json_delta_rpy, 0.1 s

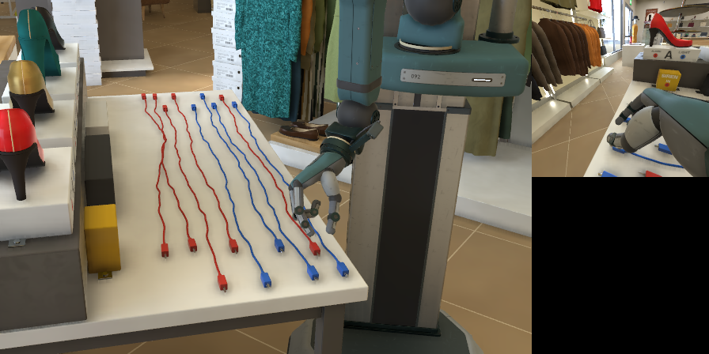R 500 -197 96, 61 23 -76, 35 -94 -1, 10, tips 15 29 124, 15 64 125, 6 44 74. Base. Camera 1488 -175 628, -91 -11 -41, -12 99 2

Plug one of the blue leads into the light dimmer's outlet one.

{"arm": {"position": {"x": -6.1, "y": -4.1, "z": -8.9}, "rotation": {"roll": 0.0, "pitch": 0.1, "yaw": -0.3}}}
